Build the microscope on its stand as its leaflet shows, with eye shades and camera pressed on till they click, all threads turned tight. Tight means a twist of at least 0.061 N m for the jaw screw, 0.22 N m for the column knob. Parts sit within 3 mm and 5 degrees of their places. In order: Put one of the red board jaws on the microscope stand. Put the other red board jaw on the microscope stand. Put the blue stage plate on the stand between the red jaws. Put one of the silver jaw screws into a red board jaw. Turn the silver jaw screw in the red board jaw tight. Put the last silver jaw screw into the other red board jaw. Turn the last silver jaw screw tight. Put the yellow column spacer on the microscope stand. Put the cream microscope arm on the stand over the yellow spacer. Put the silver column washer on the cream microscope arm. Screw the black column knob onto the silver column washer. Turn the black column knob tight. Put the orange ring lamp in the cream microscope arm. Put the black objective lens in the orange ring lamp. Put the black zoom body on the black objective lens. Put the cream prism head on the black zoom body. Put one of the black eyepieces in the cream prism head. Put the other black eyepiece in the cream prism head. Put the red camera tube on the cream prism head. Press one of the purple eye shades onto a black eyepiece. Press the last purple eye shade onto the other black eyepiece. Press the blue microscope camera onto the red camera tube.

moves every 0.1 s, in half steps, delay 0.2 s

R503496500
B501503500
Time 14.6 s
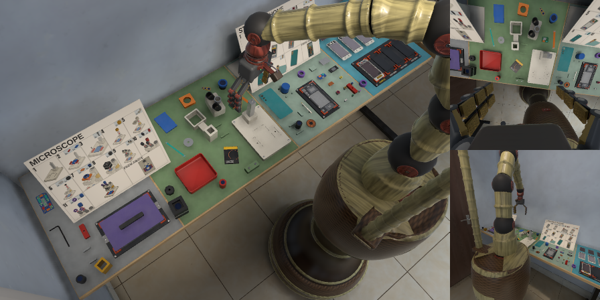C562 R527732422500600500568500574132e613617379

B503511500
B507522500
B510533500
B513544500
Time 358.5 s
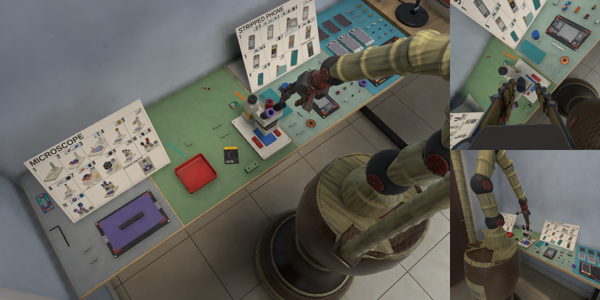C562 R571755438478593529592530476046e620613355

R604524569489520497500
R603524570490520496500
R603524570489520494500
R603524570489520494500
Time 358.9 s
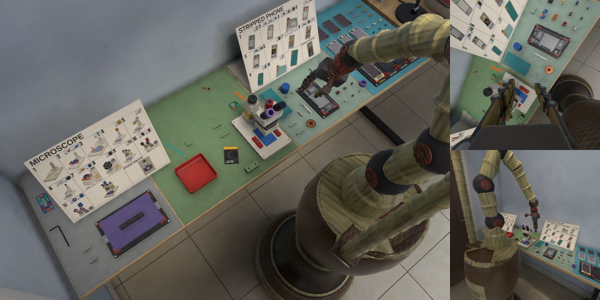C562 R591760452482595523589526462046e619615368

R602524569490520496500
R602524569490518496500
R602524566490518493500
R602526566490520493500
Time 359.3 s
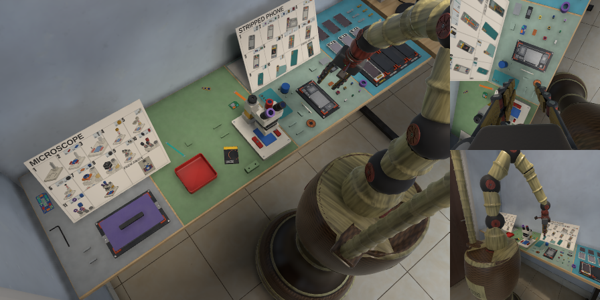C562 R611765467486598517583521449046e622619384

R599528566492520494500
R597530567492520494500
R598534565492518494500
R596540563490518493500
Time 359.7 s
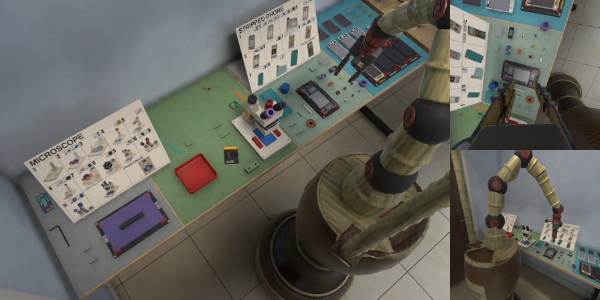C562 R629770479490599512577515439046e627624397

R593546563493518493500
R590552563493518493500
R588558557493518493500
R581570553493516493500
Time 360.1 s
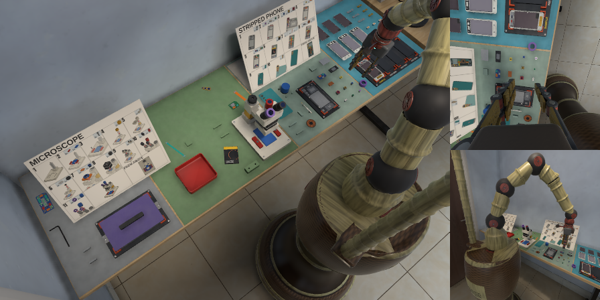C562 R650781494495600505568507427046e637637417

R572580547496514493500
R557592537497510494500
R542596526499508496500
R524584513
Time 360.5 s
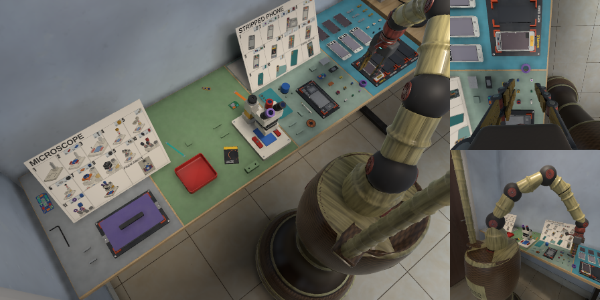C562 R665797505499600500561501421046e645653432

R514560506
R506530500
hold
hold
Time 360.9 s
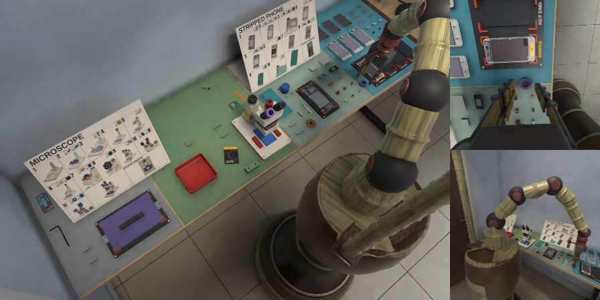C562 R668811507500600500560500420046e648663438

hold
hold
hold
hold
R499496496
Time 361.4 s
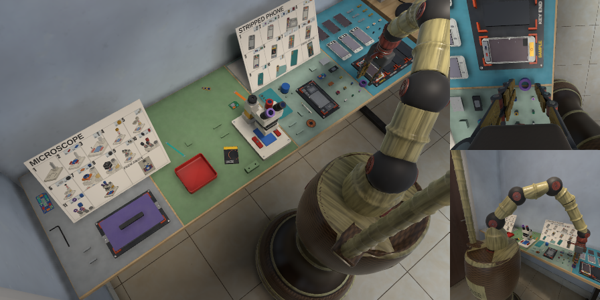C562 R668811507500600500560500420046e648663438

hold
hold
hold
R500512497500502500500
R500526497
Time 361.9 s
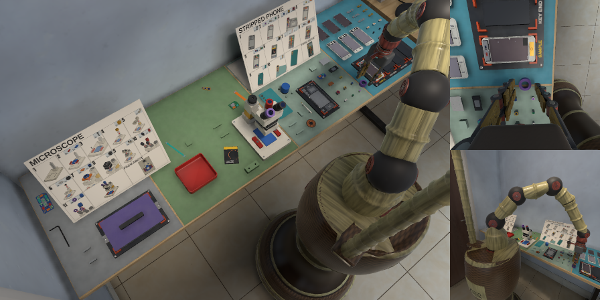C562 R668811507500600500560500420046e648663438

R500532497
R500524497
R500512497
hold
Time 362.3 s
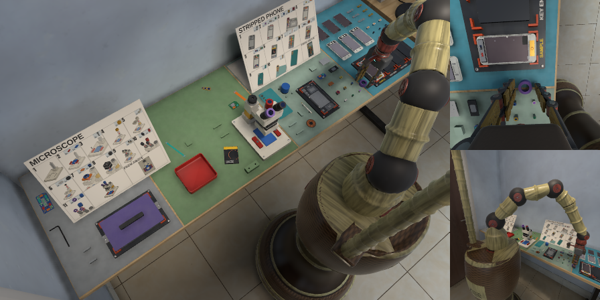C562 R668817507500600500559500419046e649667440

hold
hold
R500496497500500500460
R500498497500500500460
R500496497500500500460
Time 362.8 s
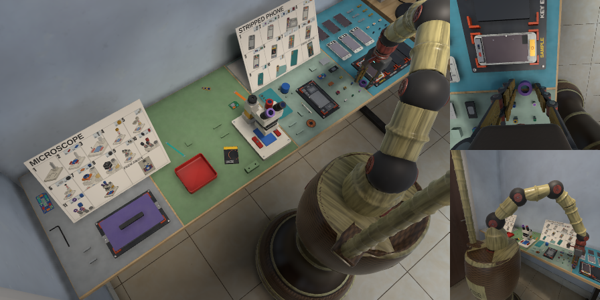C562 R668818507500600500559500419046e649668441

R500496497
hold
R500496497500500500460
R500496497500500500463
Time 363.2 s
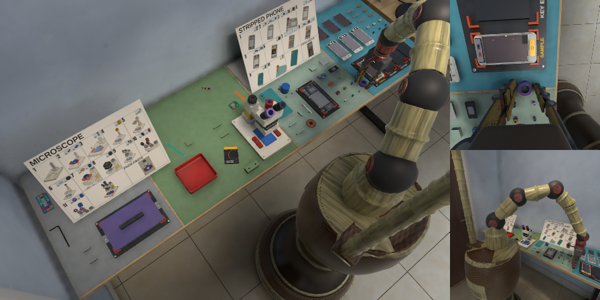C562 R668818507500600500559500419037e649668441

hold
hold
hold
hold
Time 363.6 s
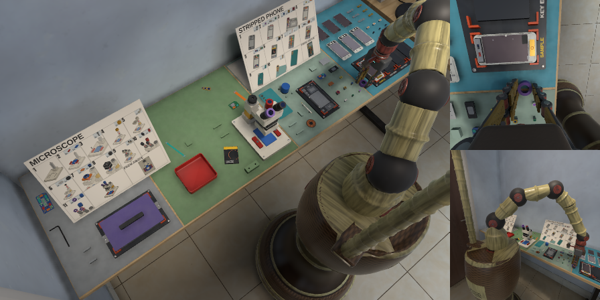C562 R668818507500600500559500419031e649668441

hold
R499470496500498500500
R493442493500494500500
R471416478501480501500
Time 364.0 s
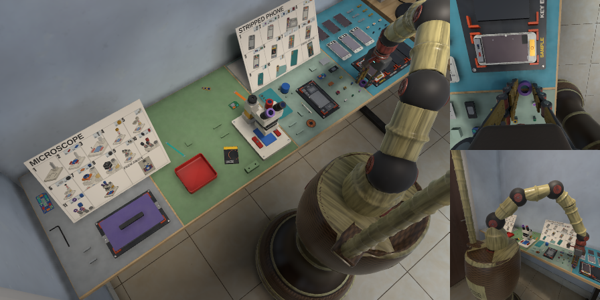C562 R668818506500600500559500419031e649668441

R446414458501464501500
R425420444504448502500
R414432439503438503500
R407444434503434503500
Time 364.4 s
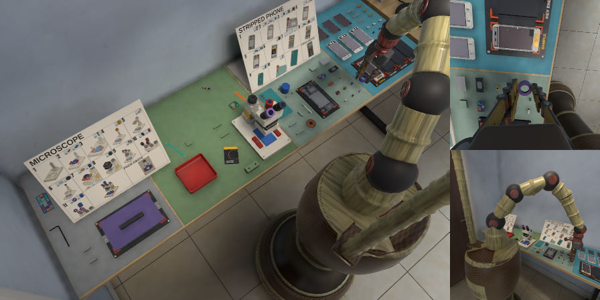C562 R659800500500600502576502435031e642651430

R404448434503434503500
R405450433504432502500
R404450431504432502500
R404450431506432500500
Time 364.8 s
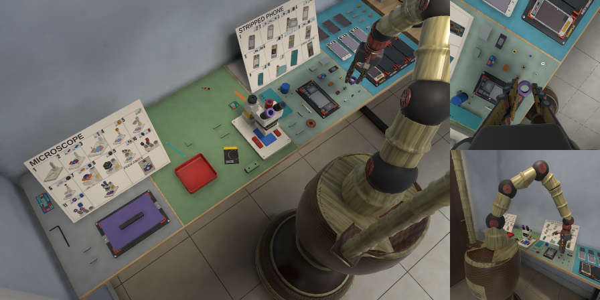C562 R642791489498600504596503471031e634641421

R404450431506432500500
R404452431506432500500
R404450431506432500500
R405450433506432500500
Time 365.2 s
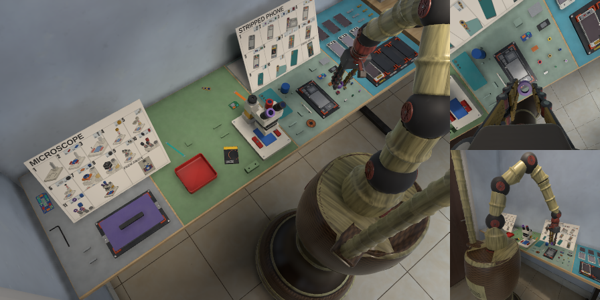C562 R620780473496600508597502524031e622628402

R405450433507432499500
R403450433507432499500
R403450433507432499500
R404450434507432499500
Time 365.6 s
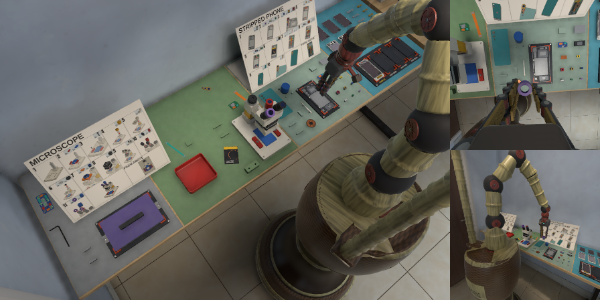C562 R600770460494599511575498566031e616621385

R405450433509432497500
R405450433507432496500
R405450433509432495500
R405452436510434496500
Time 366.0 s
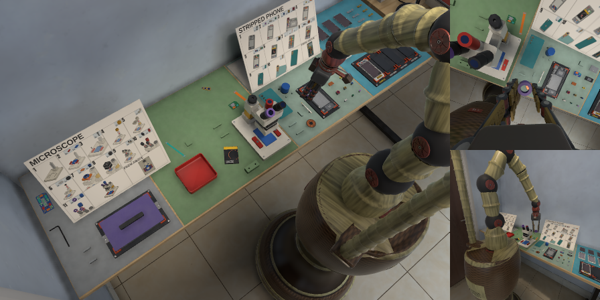C562 R581760446492599513536490593031e614616369

R411460439509438497500
R432484457504454499500
R458508479501470499500
R482514495
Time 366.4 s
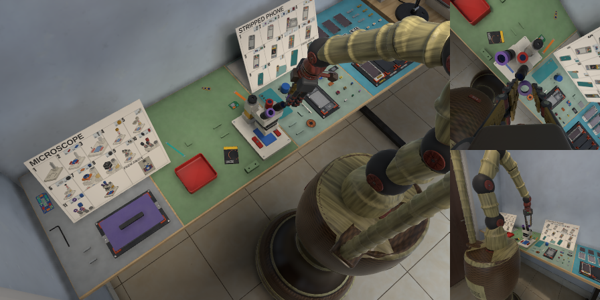C562 R563753434490598516496483599031e615614360

R494506500
hold
hold
hold
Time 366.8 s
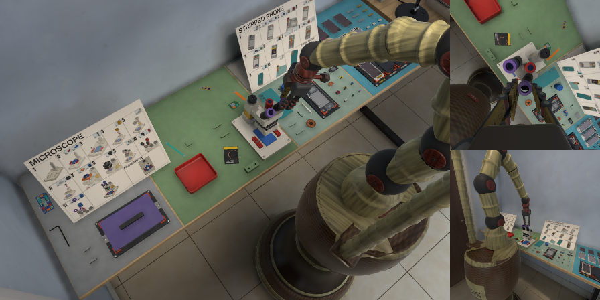C562 R560755434489598515490484598031e614615362

hold
R503498503
hold
hold
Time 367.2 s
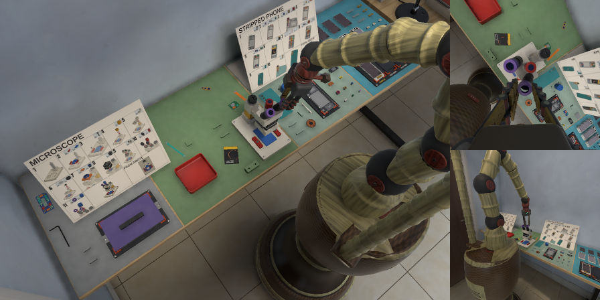C562 R560755434489598515490483598031e614615362

hold
R503500500
R501506501501498501500
R500508503
R500504503
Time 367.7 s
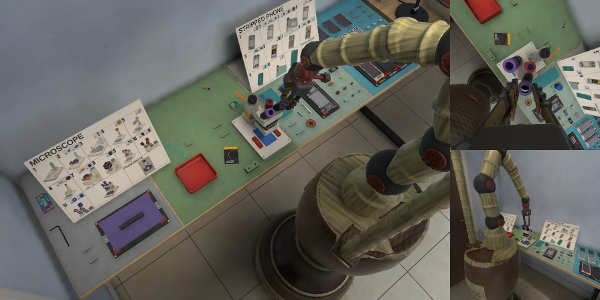C562 R561756434488598516489483598031e613615362

R503502500
hold
hold
R503498497503500503500
